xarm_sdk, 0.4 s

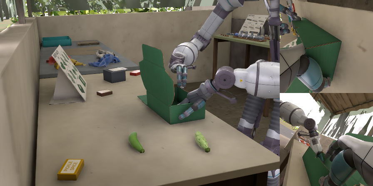R 477 -128 872, 39 55 -74, 43 60 67, 61, tips 18 18 153, 30 99 154, 6 99 155. L 630 57 809, 81 -5 -59, 22 95 23, 17, tips 19 -37 152, 30 -75 153, 6 -73 152. Base. Camera 1411 1058 1285, -48 -83 -28, -86 51 -3
right.set_servo_cartesian([476.6, -128.1, 872.2, 137.7, 0.1, 144.5])
right.set_gripper_position(437)
right.move_thumb(18.3, 17.9, 153.0)
right.move_index(29.7, 99.5, 154.2)
right.move_middle(5.8, 99.4, 154.5)
left.set_servo_cartesian([629.6, 57.1, 808.5, 158.2, 50.8, 149.6])
left.set_gripper_position(121)
left.move_thumb(18.7, -36.6, 151.5)
left.move_index(29.8, -74.6, 153.0)
left.move_middle(6.2, -73.2, 151.6)
base.move(0.0, 0.0, 0.0)

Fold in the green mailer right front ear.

right.set_servo_cartesian([479.2, -128.6, 870.6, 137.9, 0.3, 144.6])
right.set_gripper_position(445)
right.move_thumb(18.5, 16.7, 153.1)
right.move_index(29.7, 99.6, 154.2)
right.move_middle(5.8, 98.8, 154.5)
left.set_servo_cartesian([634.1, 58.1, 813.7, 171.9, 51.1, 160.3])
left.set_gripper_position(150)
left.move_thumb(21.8, -34.6, 153.4)
left.move_index(29.7, -81.6, 154.8)
left.move_middle(6.3, -78.2, 154.6)
base.move(0.0, 0.1, 0.0)
